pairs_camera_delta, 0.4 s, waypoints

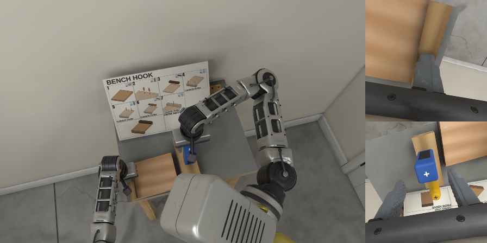R 27 86 1043, 0 44 90, -97 21 -10, 64. L -214 232 1225, 13 41 90, -96 27 1, 0. Base. Camera 1253, 0 -44 -90

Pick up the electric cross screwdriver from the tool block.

R: position x=-4 y=+26 z=+83 rotation rx=-0.5 ry=+0.4 rz=+0.3 | L: position x=+14 y=-6 z=-30 rotation rx=+9.6 ry=+2.0 rz=+5.9 grip=+1 | base forward=+0 left=+0 turn_left=+0.0
